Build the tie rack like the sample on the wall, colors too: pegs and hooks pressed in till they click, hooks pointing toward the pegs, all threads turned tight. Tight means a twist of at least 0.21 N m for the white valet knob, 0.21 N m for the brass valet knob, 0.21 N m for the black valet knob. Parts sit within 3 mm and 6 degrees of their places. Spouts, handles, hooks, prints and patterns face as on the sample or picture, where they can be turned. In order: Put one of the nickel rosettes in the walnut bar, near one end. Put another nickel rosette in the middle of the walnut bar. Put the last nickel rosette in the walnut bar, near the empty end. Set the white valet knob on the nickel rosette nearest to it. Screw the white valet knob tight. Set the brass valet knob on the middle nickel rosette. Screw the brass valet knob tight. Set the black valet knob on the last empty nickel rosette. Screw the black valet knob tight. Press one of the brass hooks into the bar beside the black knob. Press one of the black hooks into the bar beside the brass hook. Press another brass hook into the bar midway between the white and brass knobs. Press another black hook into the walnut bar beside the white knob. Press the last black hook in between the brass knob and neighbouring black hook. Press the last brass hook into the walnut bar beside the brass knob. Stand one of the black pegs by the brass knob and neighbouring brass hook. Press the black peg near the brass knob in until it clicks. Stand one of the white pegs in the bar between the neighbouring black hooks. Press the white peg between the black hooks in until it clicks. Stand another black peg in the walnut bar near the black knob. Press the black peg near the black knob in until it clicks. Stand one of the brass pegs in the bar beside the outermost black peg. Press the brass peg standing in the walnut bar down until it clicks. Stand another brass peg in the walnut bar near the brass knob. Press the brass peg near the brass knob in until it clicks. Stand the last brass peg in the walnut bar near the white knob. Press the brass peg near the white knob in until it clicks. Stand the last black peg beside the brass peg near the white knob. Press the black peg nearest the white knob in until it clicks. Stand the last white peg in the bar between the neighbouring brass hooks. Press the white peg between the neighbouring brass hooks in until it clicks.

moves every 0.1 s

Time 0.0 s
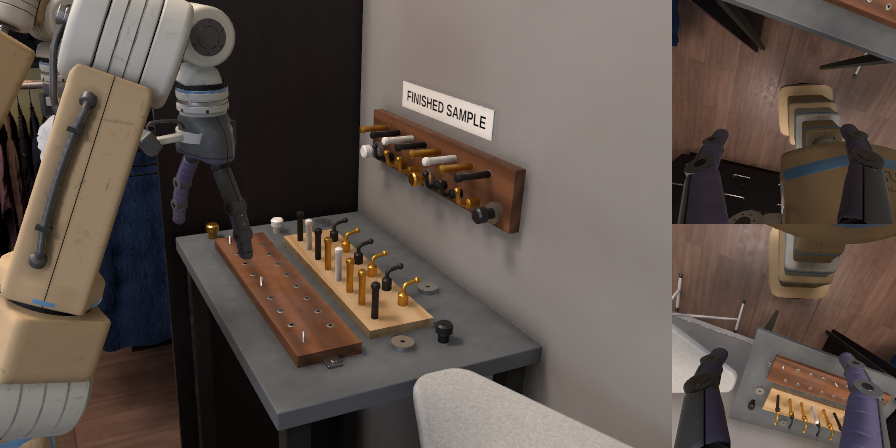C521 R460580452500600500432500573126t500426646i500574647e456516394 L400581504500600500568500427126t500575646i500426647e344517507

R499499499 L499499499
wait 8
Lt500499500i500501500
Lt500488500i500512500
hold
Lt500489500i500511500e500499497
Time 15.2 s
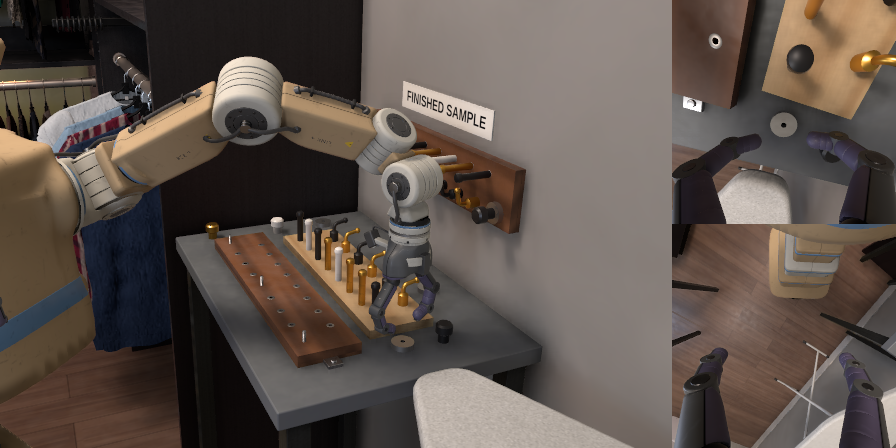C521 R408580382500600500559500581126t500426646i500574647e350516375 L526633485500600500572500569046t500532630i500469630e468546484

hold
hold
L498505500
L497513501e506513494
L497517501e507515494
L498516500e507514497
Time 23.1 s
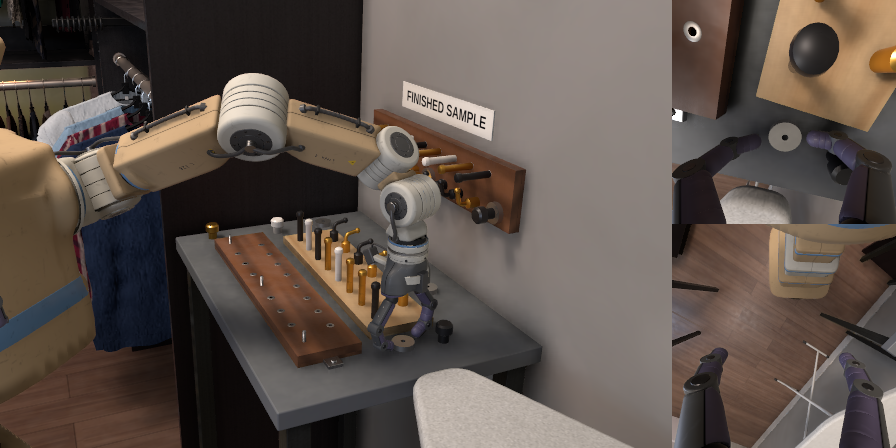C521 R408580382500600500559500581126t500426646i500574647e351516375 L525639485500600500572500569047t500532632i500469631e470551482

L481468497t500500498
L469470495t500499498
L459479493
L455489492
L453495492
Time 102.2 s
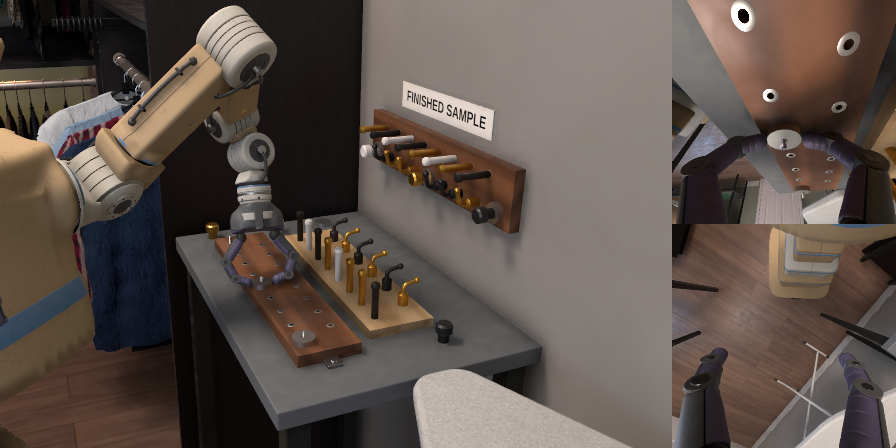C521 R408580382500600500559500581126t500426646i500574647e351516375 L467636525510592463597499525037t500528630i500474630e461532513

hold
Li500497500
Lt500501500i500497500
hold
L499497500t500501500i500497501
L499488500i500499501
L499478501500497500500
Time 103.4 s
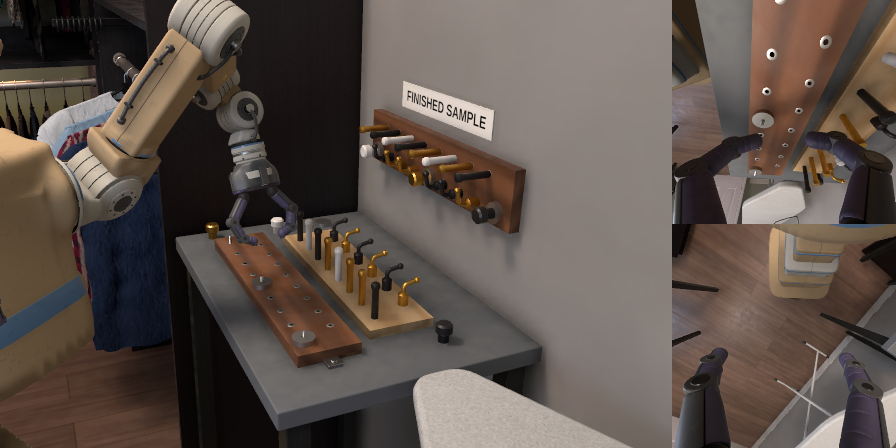C521 R408580382500600500559500581126t500426646i500574647e351516375 L470619540524594474573500568044t500531630i500470631e451524512

L508496548502459502500
L508497548502457502500
L508498547501457503500
L508498546501458503500
L509499546501459503500
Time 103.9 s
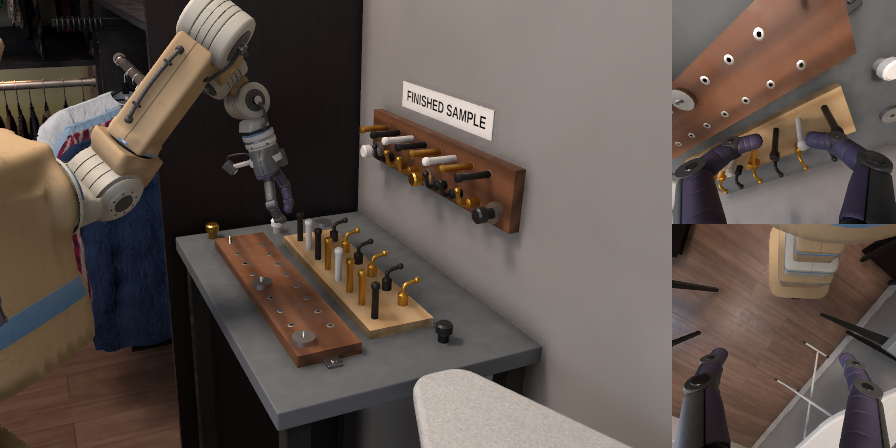C521 R408580382500600500559500581126t500426646i500574647e351516375 L476619567530595498504500600044t500531630i500470631e453526519

L509499545500459503500
L509499546500457502500
L509499547500457502500
L510500548499458502500e507517524
L512505548499459502500
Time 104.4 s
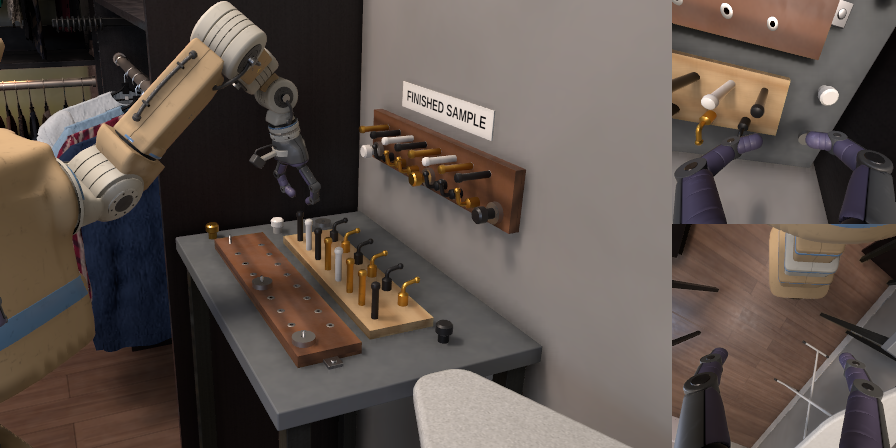C521 R408580382500600500559500581126t500426646i500574647e351517375 L482619593518597516431500573044t500531630i500470631e456532529

L514511547499460502500
L517518541499462501500
L518524535499465500500
L515522523499473499500
L509516511500483499500
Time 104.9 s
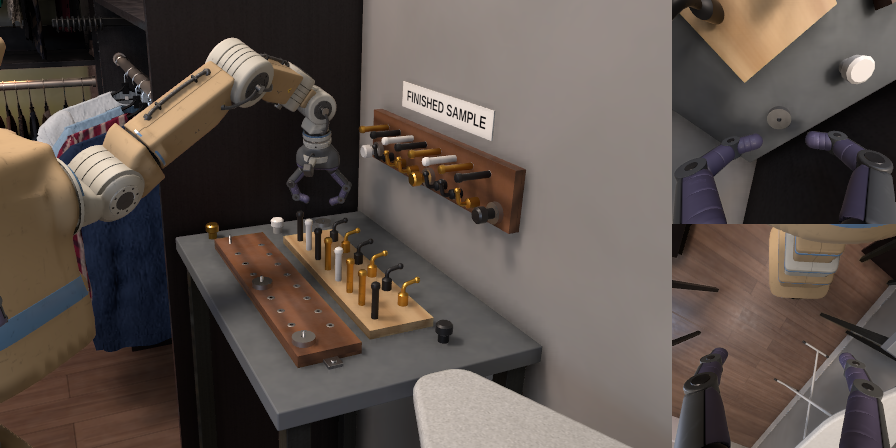C521 R408580382500600500559500581126t500426646i500574647e350517375 L491629613503598519401500516044t500531630i500470631e456548549

L504509504500491499500
L502505501500496500500
hold
hold
hold
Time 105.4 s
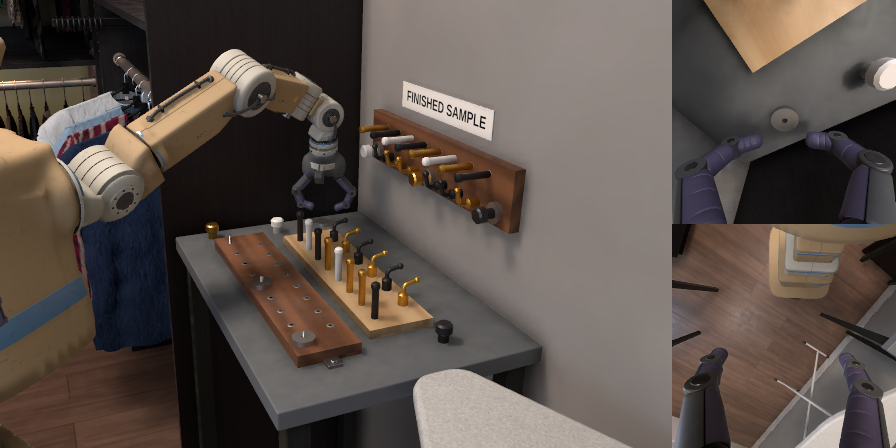C521 R408580382500600500559500581126t500426646i500574647e350517375 L492633614501598520400499507044t500531630i500470631e457552551

hold
L498505499
L497512499
L497516499
L498516499
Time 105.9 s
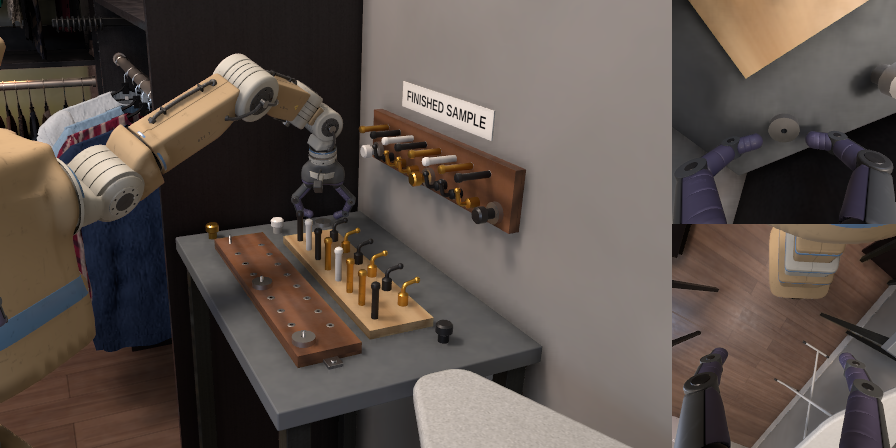C521 R408580382500600500559500581126t500426646i500574647e351517375 L492639614501598520400499507044t500531630i500470631e458554551

L498512499
L498507500
hold
hold
Lt500494500i500505501
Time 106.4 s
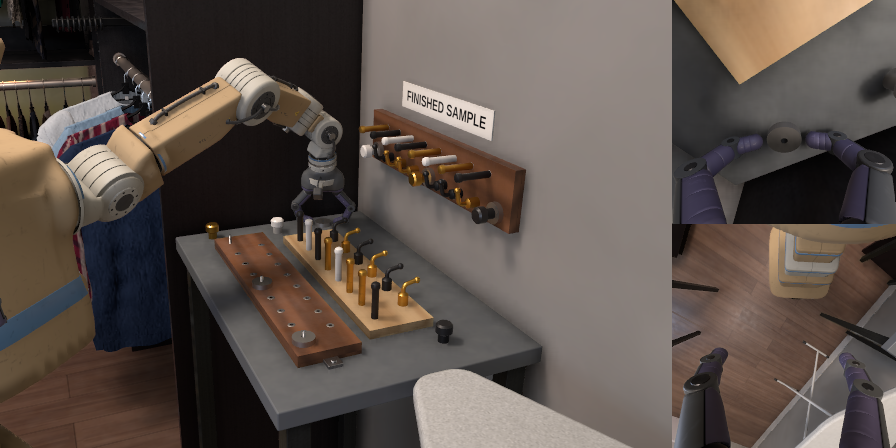C521 R408580382500600500559500581126t500426646i500574647e350517375 L492641614501598520400500507044t500530630i500470630e458555552

hold
hold
Lt500497500i500505501
hold
Lt500498500i500505501
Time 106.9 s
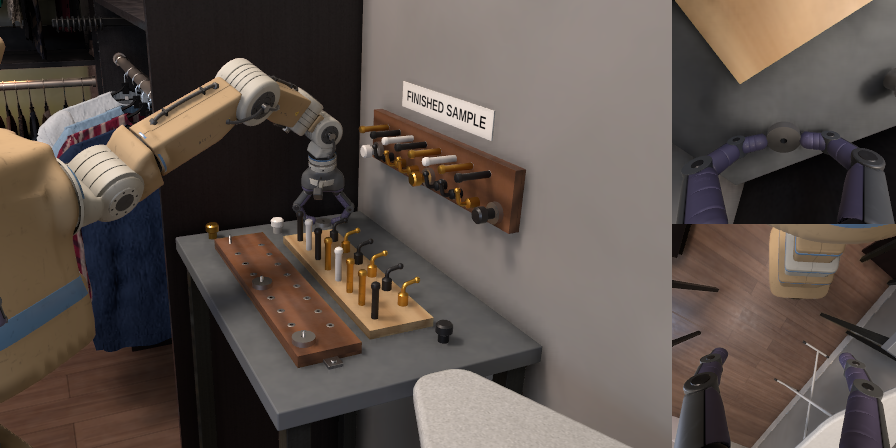C521 R408580382500600500559500581126t500426646i500574647e351517375 L492642614501598520400500507032t500524630i500476630e458555552

Lt500501500i500502500
Lt500499498i500505498
Lt500497498i500508497
Lt500496498
L498498499t500494499i500508498
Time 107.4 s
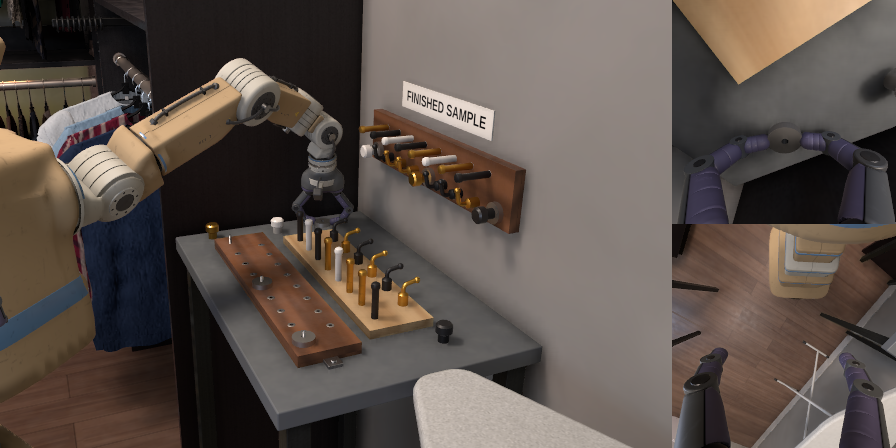C521 R408580382500600500559500581126t500426646i500574647e351517375 L492642614501598520400500507030t500524629i500478629e458556552

L496490498
L491481495t500495499i500507498
L480474487t500498499i500504499
L470471478500501500500
L464475471
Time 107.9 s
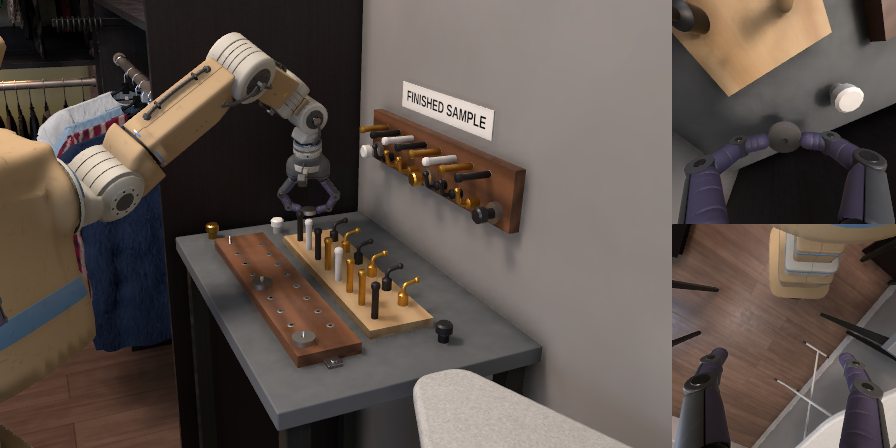C521 R408580382500600500559500581126t500426646i500574647e350517375 L482631607502598520400500508030t500524630i500478630e457544544

L461482466500501500500t500497499i500505498
L460490464t500496499i500506498
L460495463i500507497
L461497462499501501500t500495498i500508497
L462498462i500509497
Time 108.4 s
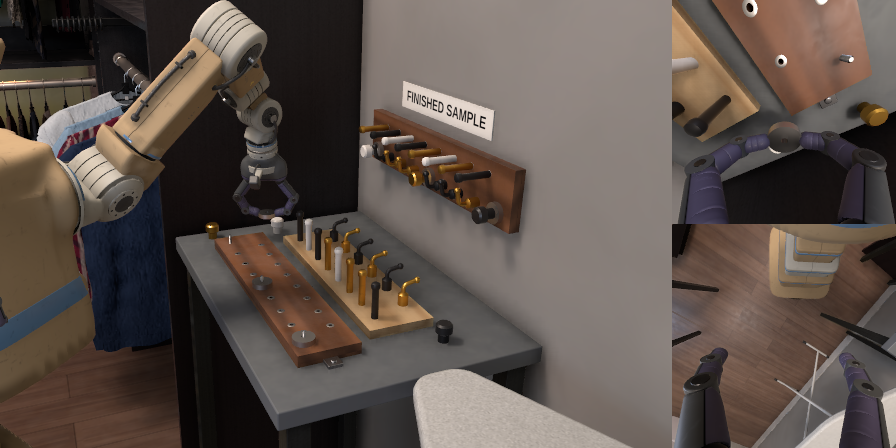C521 R408580382500600500559500581126t500426646i500574647e351517375 L461628588503598521400501510029t500524630i500478630e456531526

L461499463499501501500t500494498
L463500465i500509497
L472501473
L482501483
L490501491t500495498i500508497
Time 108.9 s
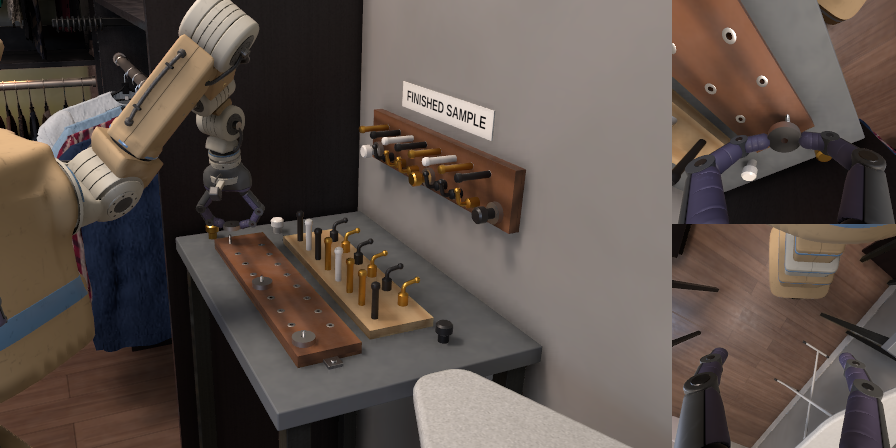C521 R408580382500600500559500581126t500426646i500574647e351517375 L447628574503598520401500510029t500524630i500478630e454527516

L494500496t500497499i500505498
L496499498i500504499
hold
hold
Li500505498
hold
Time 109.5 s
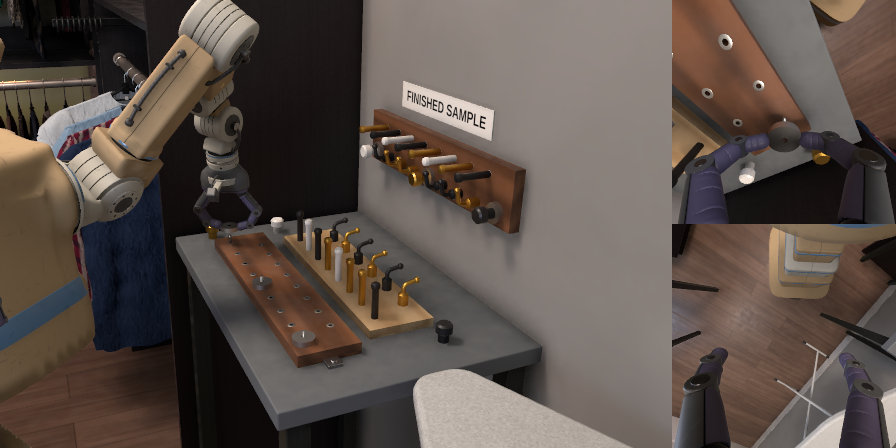C521 R408580382500600500559500581126t500426646i500574647e351517375 L446629573502598520401500510030t500524630i500477631e454526515

hold
L498501500
L499504500
L499504500
L499502500
L499502500
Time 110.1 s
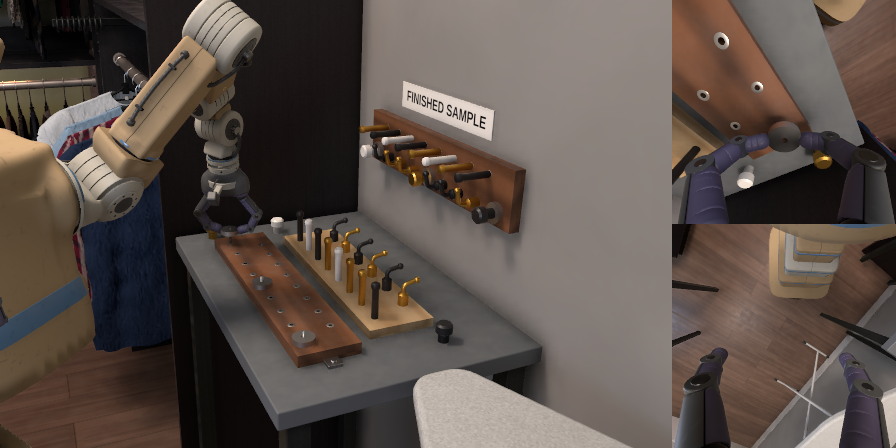C521 R408580382500600500559500581126t500426646i500574647e351517375 L446631574502598520401500510030t500524630i500477631e455527516

L498503500
L498502500
L499501500
hold
hold
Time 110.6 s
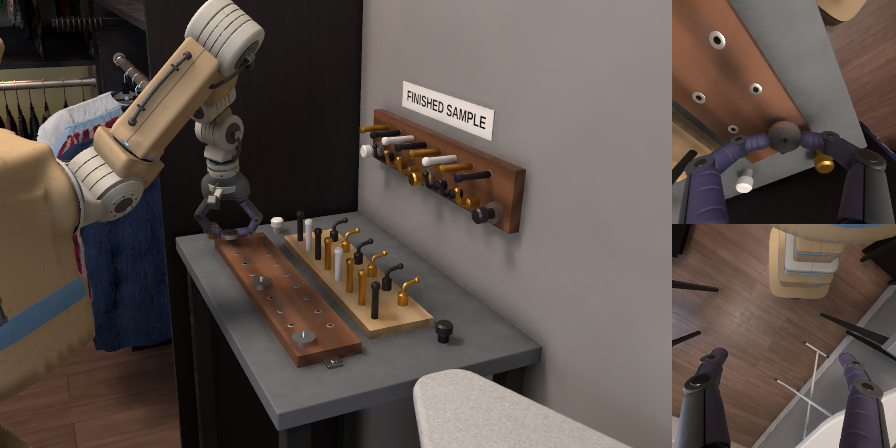C521 R408580382500600500559500581126t500426646i500574647e351517375 L446632574502598520401500510030t500524630i500477631e456528518

hold
L498503499
L499508499
L499508500
L499506500t500498499i500504498
Lt500499500i500501500
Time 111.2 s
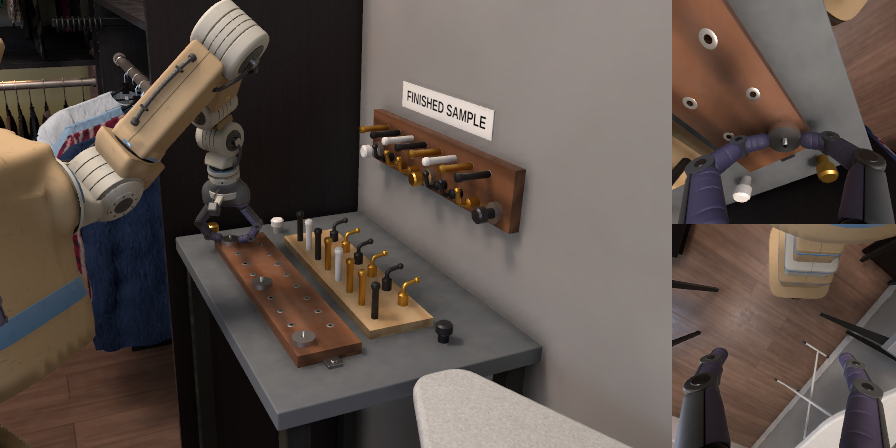C521 R408580382500600500559500581126t500426646i500574647e351517375 L446636574502598520401500510030t500524630i500477631e457530520

Lt500501500i500499500
Lt500503500i500497500
Lt500505500i500495500
Lt500505500i500494500
Lt500503500i500496500
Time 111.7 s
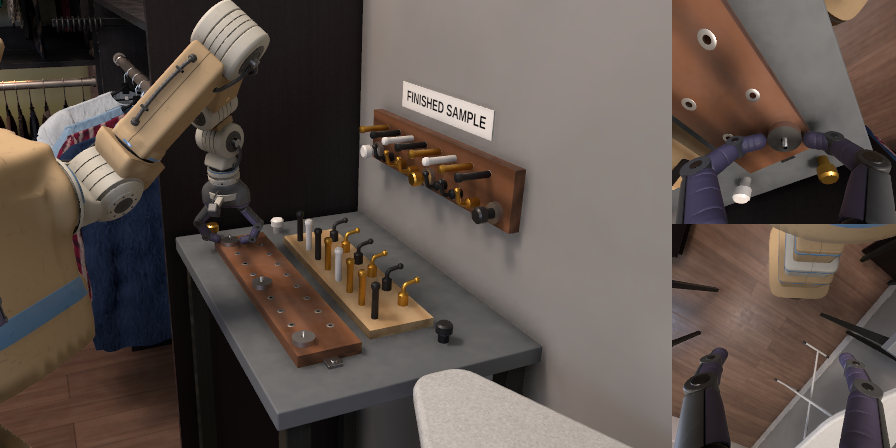C521 R408580382500600500559500581126t500426646i500574647e351517375 L446636573502598520401500510039t500529630i500473631e457530520

hold
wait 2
L498498500
L498492500
L499485500
L499475499
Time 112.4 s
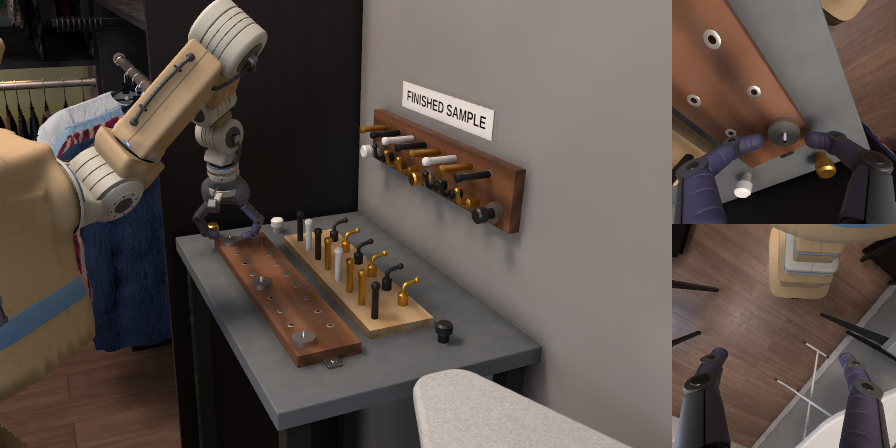C521 R408580382500600500559500581126t500426646i500574647e351517375 L446633574502598520401500510042t500530630i500471631e456529518

L498469500
L498475500
L499487500
hold
L499498500
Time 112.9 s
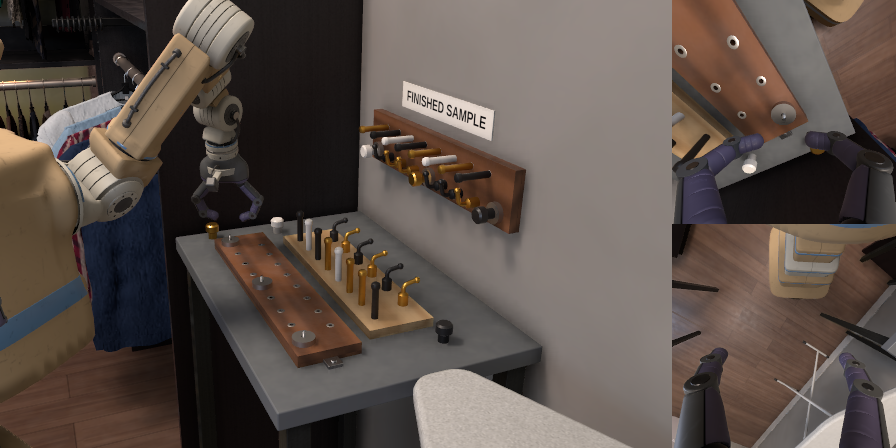C521 R408580382500600500559500581126t500426646i500574647e351517375 L446624574502598520401500510042t500530630i500471631e453525512

hold
hold
hold
Lt500504505i500495505
Lt500517514i500481514
Lt500533516i500465516
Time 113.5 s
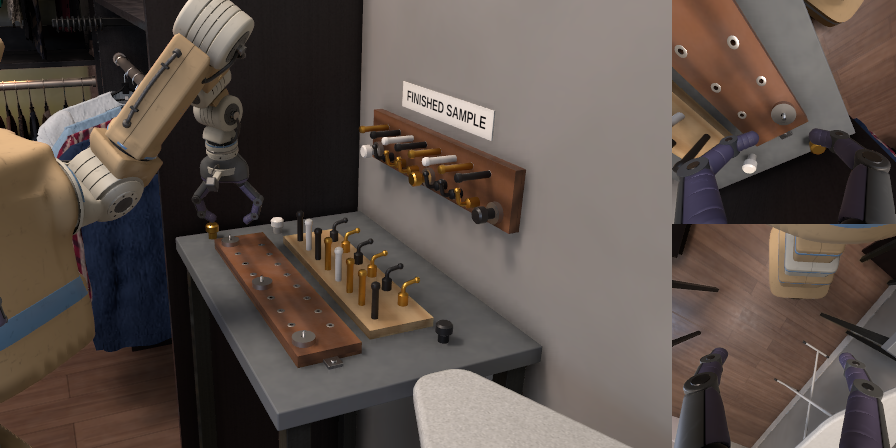C521 R408580382500600500559500581126t500426646i500574647e351517375 L446624573502598520401500510064t500540640i500459641e453525512

Lt500534511i500462510
Lt500527503i500473503
Lt500514499i500488499
hold
hold
L502492504500499499500t500496500i500505500
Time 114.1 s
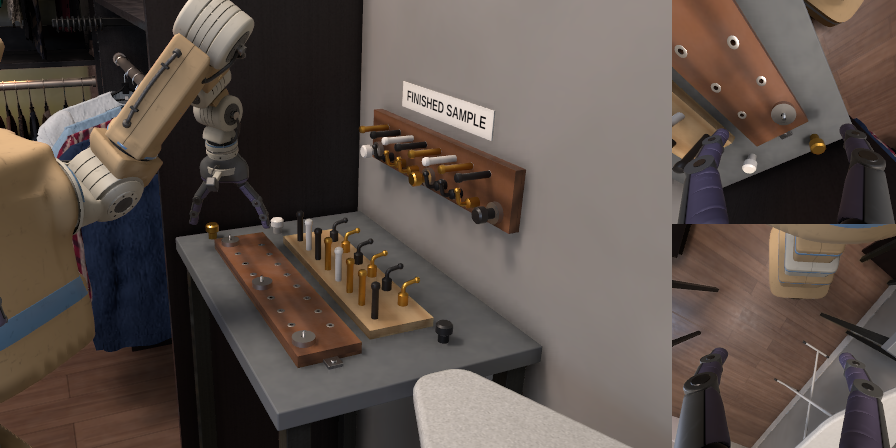C521 R408580382500600500559500581126t500426646i500574647e351517375 L446623574502598520400500510126t500574646i500427647e453525512

L506486509500498499500t500488500i500512500
L513486520500497500500i500512500
L521489531500495500500t500490499i500511499
L526494537500494500500t500493499i500511499
L528498540501493500500t500495500i500511500e508514530
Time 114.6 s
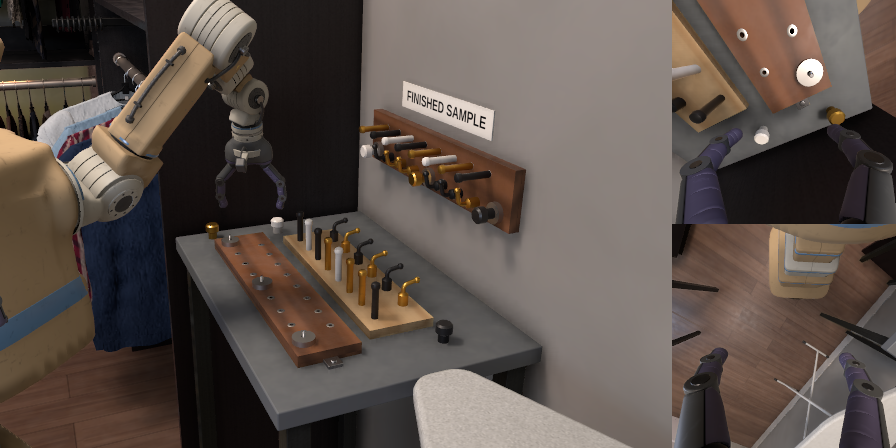C521 R408580382500600500559500581126t500426646i500574647e351517375 L458619588500598519400500501097t500558646i500445646e453526520

L526505537501493500500t500495500i500513500e509518532
L524510533501494499500t500494500i500513500e506519532
L515512522501496499500t500492500i500512500
L506512510501498499500t500492500i500512500
L502508503t500492500i500512500
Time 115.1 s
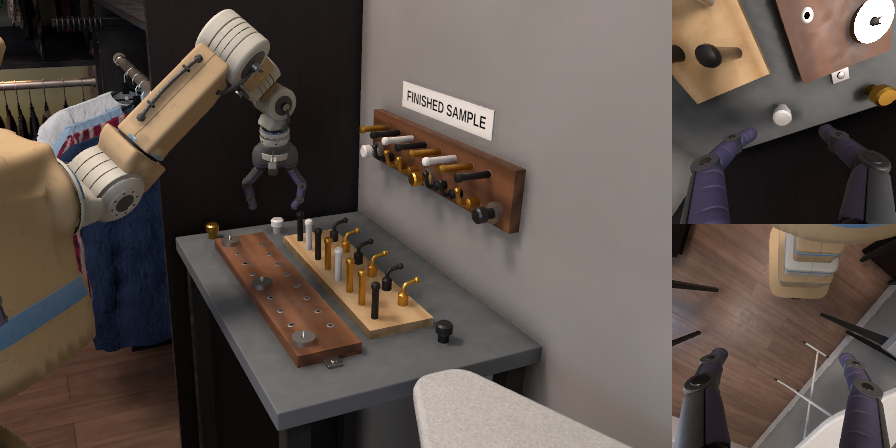C521 R408580382500600500559500581126t500426646i500574647e350517375 L467625600498598520400500493069t500548646i500462646e456534533

L500504501t500492500i500511500
Lt500492500i500505500
Lt500491500i500504500
Lt500488500
Lt500499500
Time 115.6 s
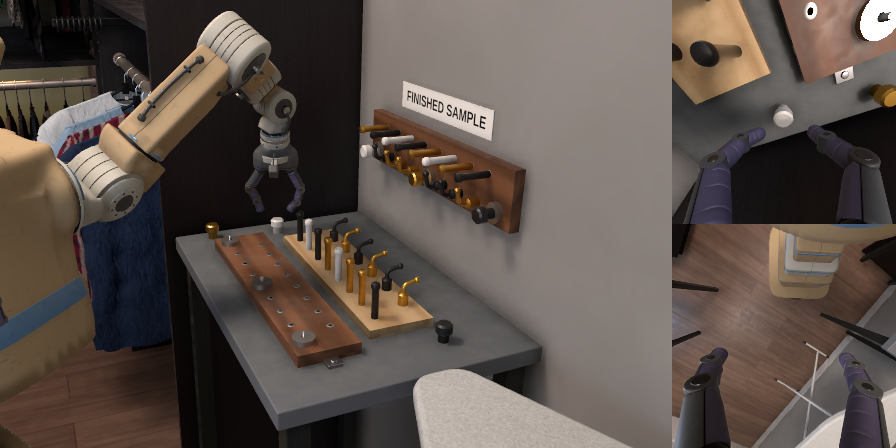C521 R408580382500600500559500581126t500426646i500574647e351517375 L467625601499598520400500493046t500534646i500471646e456535534

Lt500497499i500508498
Lt500496500i500501500
Lt500495500i500503500
Lt500499500i500497501
L498503500t500498500
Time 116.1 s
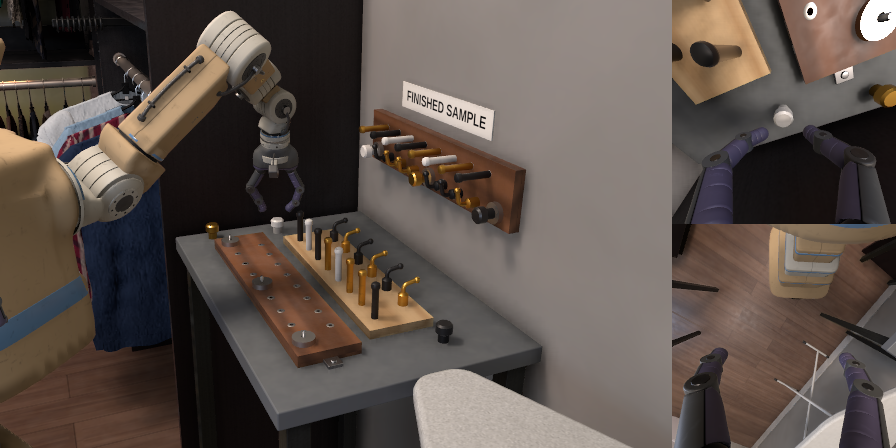C521 R408580382500600500559500581126t500426646i500574647e351517375 L467626601499598520400500493041t500531646i500474646e456535534

L497509499
L497514499
L498515500
L499512500
L499508499
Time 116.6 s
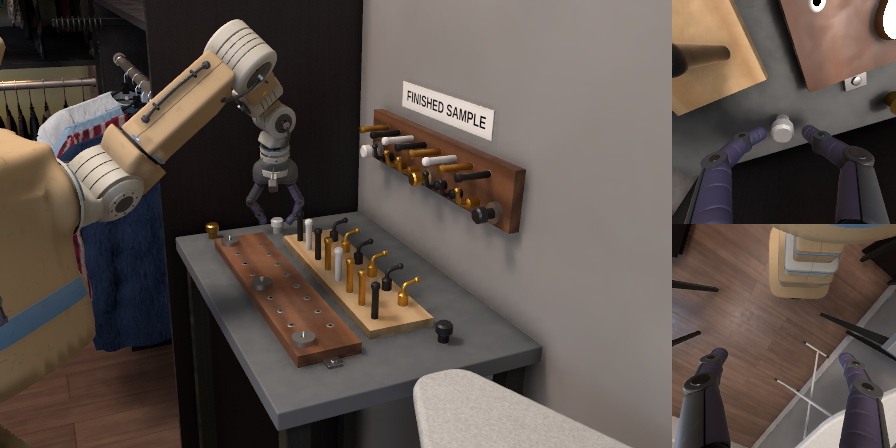C521 R408580382500600500559500581126t500426646i500574647e351517375 L467633601499598520400500493040t500529646i500472646e459538535

L498504499
hold
hold
L499498500t500495500i500505500
hold
Lt500495500
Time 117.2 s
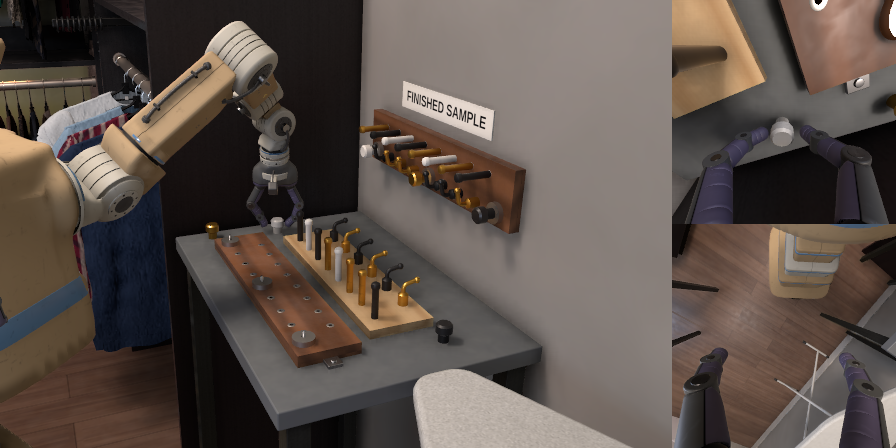C521 R408580382500600500559500581126t500426646i500574647e351517375 L467634601499598520400500493033t500525646i500475647e459539536

Lt500495500i500505500
Lt500495500i500505500
Lt500495500i500505500
Lt500498500i500501500
Lt500496498i500507497
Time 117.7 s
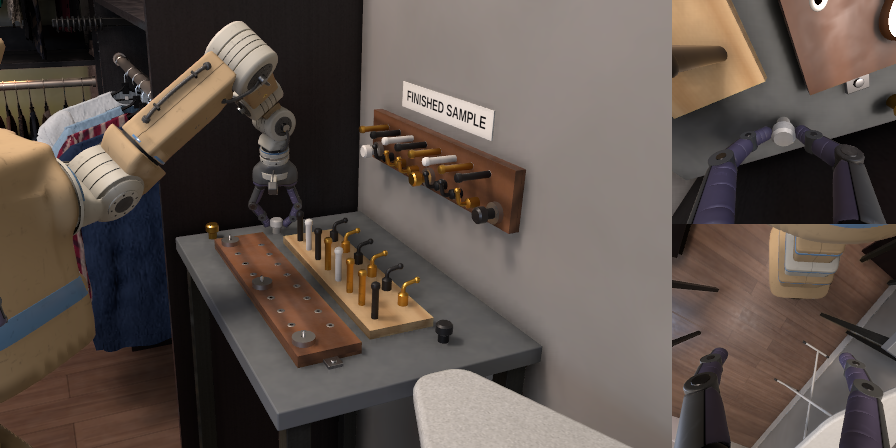C521 R408580382500600500559500581126t500426646i500574647e351517375 L467634601499598520400500493025t500520646i500479647e459539536

Lt500490496i500517494
Lt500484493i500525489
L499495500500499500500i500523491
L498487499t500484494
L495478495500497500500i500523491
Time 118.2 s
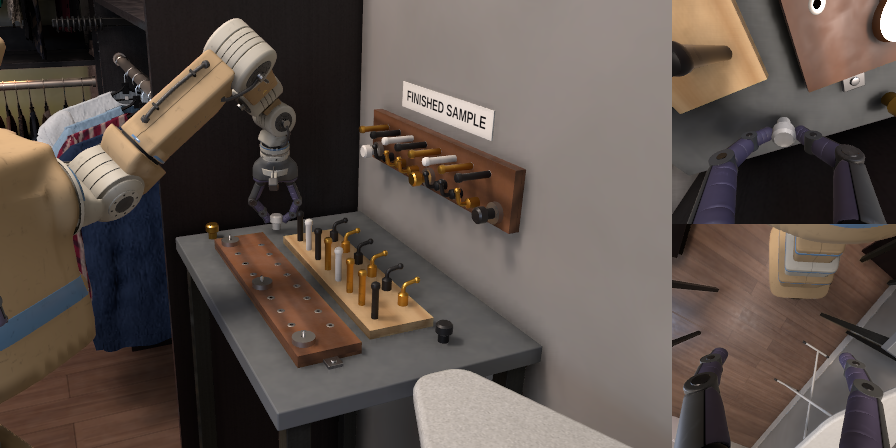C521 R408580382500600500559500581126t500426646i500574647e351517375 L467631600498598520400500492021t500519645i500481646e458538535

L488471485500492500500
L480469474500489500500
L473478465499487500500
L469489459499486500500
L469497459500486500500
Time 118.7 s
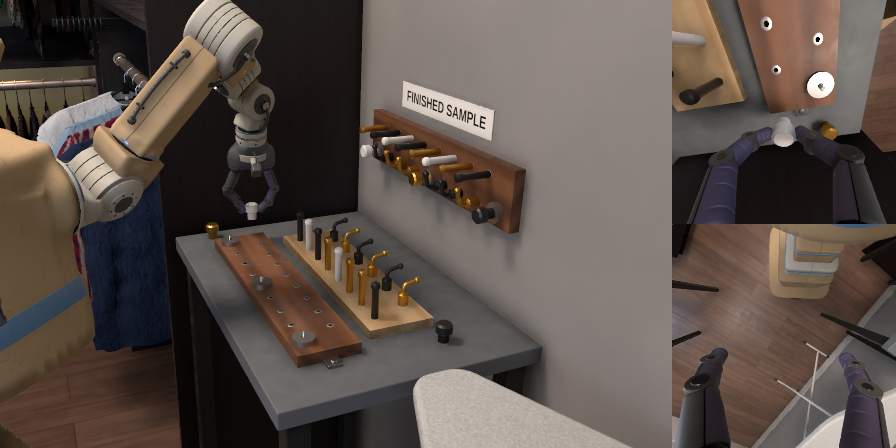C521 R408580382500600500559500581126t500426646i500574647e351517375 L454621584495598519405501470021t500519645i500481646e455528519

L471500462500488501500
L477501471499491501500
L485501481499495500500
L492501492499498500500
hold
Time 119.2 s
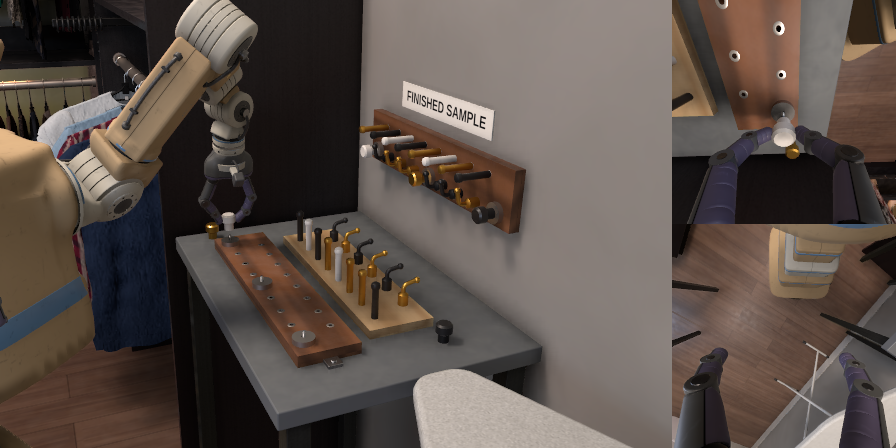C521 R408580382500600500559500581126t500426646i500574647e351517375 L446622573493598518409501459021t500519645i500481646e454526509

hold
L499498499
L499499499
L499502500501500500500
L500504500
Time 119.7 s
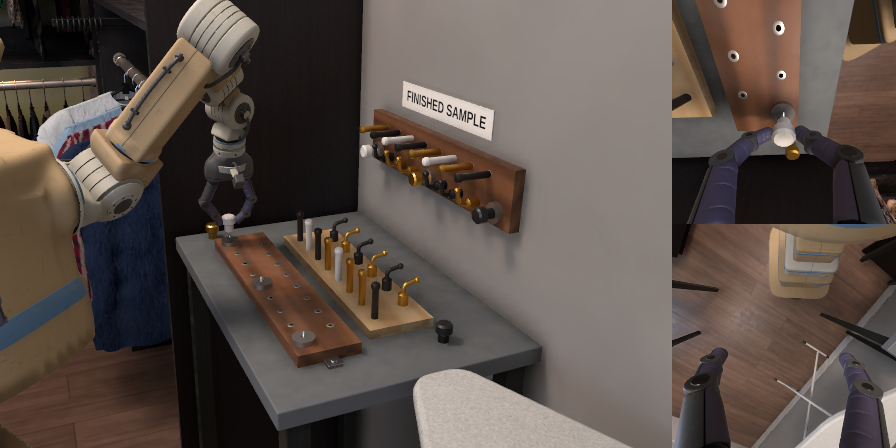C521 R408580382500600500559500581126t500426646i500574647e351517375 L446623573492598519409501459021t500519645i500481646e455526509

L500504500
L499503500
L498502500
L498502500
L499502500
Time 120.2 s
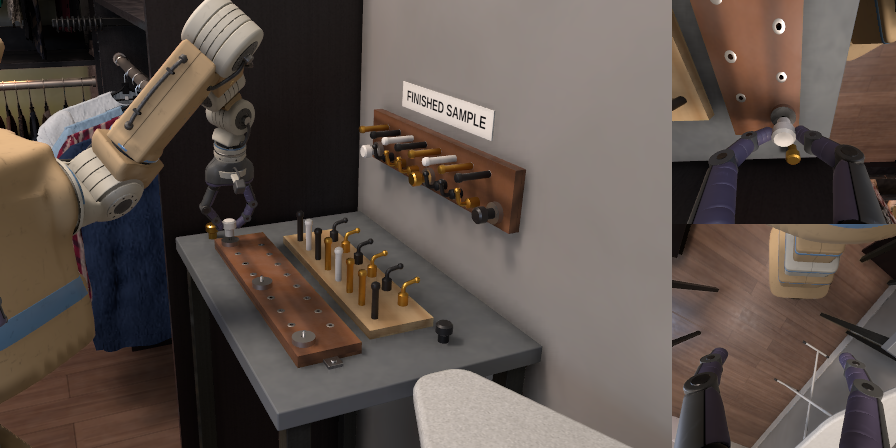C521 R408580382500600500559500581126t500426646i500574647e351517375 L446625573492598519409500459021t500519645i500481646e456528510

L499501500
hold
hold
L499500499
L499501499t500486495i500521492
Lt500495499i500507498
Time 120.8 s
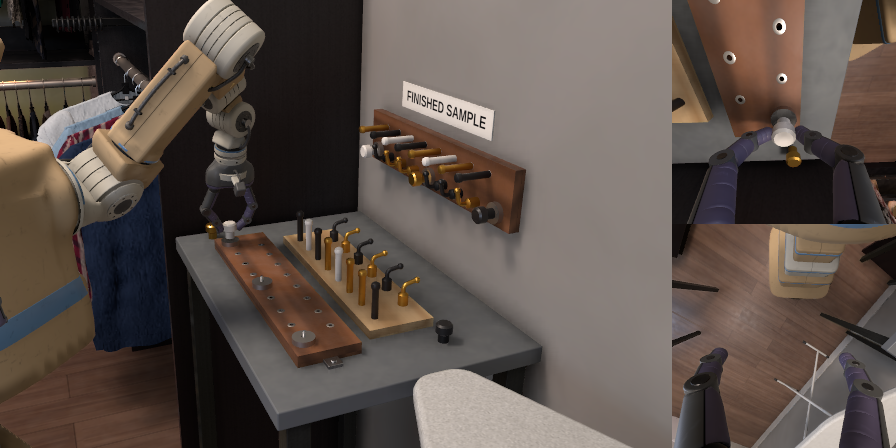C521 R408580382500600500559500581126t500426646i500574647e351517375 L446626573492598519409501459021t500519645i500481646e457528511

Lt500501500i500499500
Lt500503500i500497500
Lt500505500i500495500
Lt500506500i500495500
L498499500
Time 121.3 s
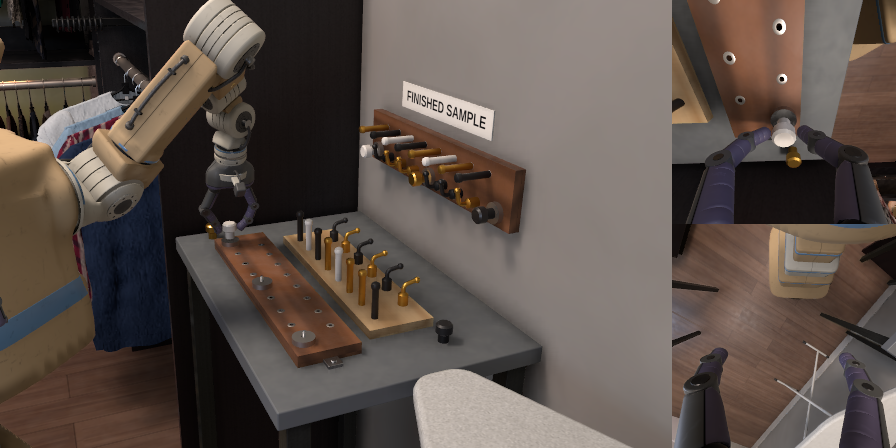C521 R408580382500600500559500581126t500426646i500574647e351517375 L446626573492598519409501459032t500524646i500476646e457528511

Lt500502500
hold
L498498501495500497500
L498498502490500495500
L498498502488500495500e488496529
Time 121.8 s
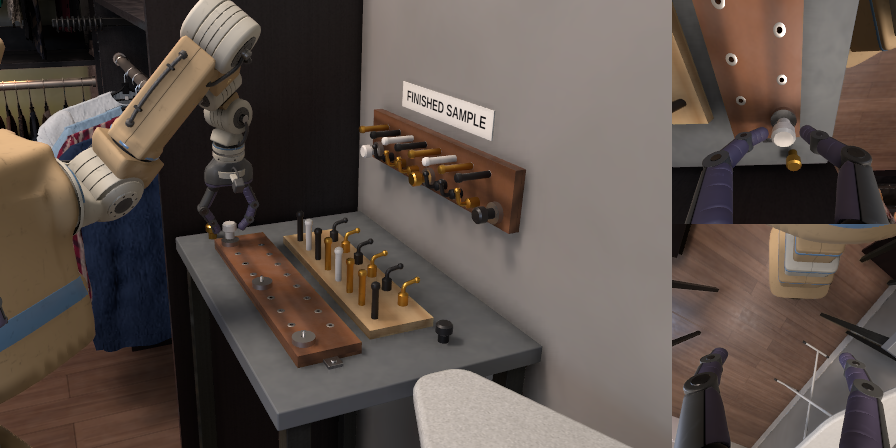C521 R408580382500600500559500581126t500426646i500574647e351517375 L446626573496599511409501459036t500526646i500474647e454526516

L498498502488499495500t500495500i500505500e492500527
L498498501493494496500
L498498500498490498500i500505500
L499498499500495500500t500495500i500505500
L499498499500502500500i500505500
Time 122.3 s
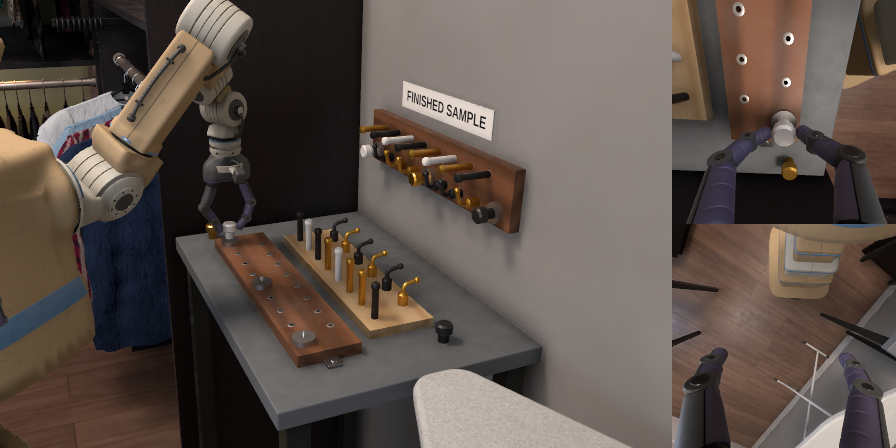C521 R408580382500600500559500581126t500426646i500574647e351517375 L446626573500600500413500452026t500521646i500479647e451526524

L499499500500508500500t500498500i500501500
L499500500500516500500t500493497i500512496e507505501
L498500500500532500500t500485494i500523490e515512500
L498500500500546500500t500479490i500532484
L499499500500553500500t500480491i500531485
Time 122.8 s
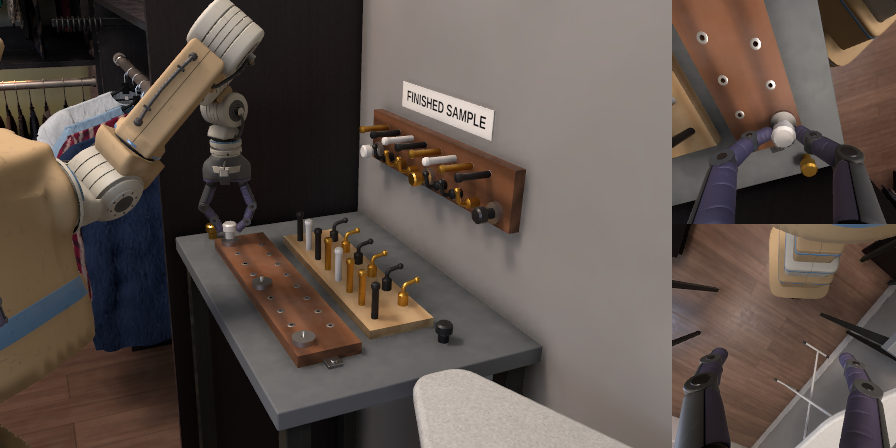C521 R408580382500600500559500581126t500426646i500574647e351517375 L446626573500600500400500496021t500519645i500481646e455530524

L499498500500556499500t500480491
L499498500500555499500
L499499500500555500500
L499499500500555500500
L499498500500555500500
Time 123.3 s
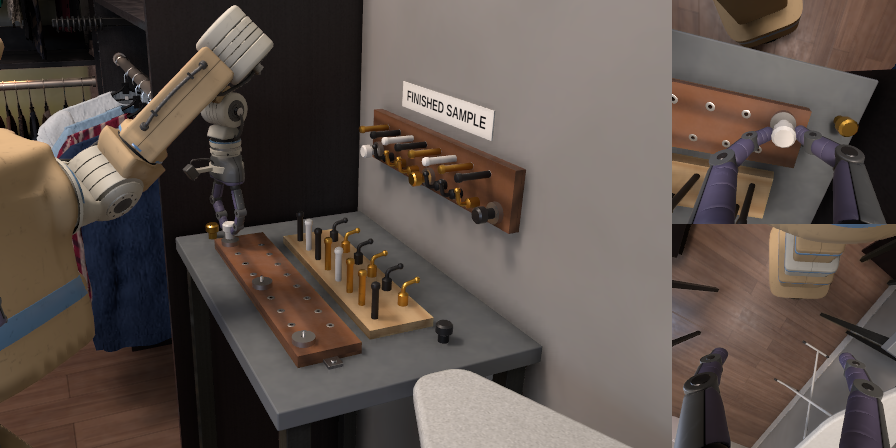C521 R408580382500600500559500581126t500426646i500574647e351516375 L446626573500600500446500584021t500519645i500481646e459533524

L499498500500555500500
L499498499500556500500
L499498499500555499500
L499498499500554499500
L499498499500556500500
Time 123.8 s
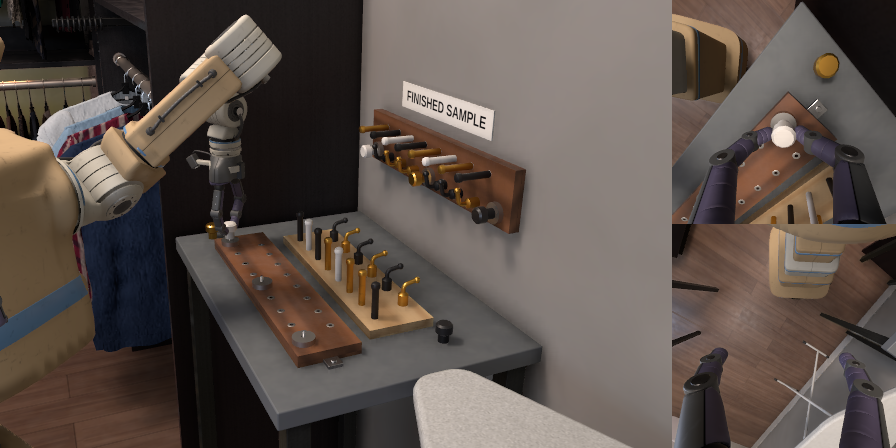C521 R408580382500600500559500581126t500426646i500574647e351517375 L446626573500600500545500589021t500519645i500481646e462536524

L499498499500555500500
L499498499500555500500e499500501
L498498499500555500500
L498498499500555500500
L498498499500555500500
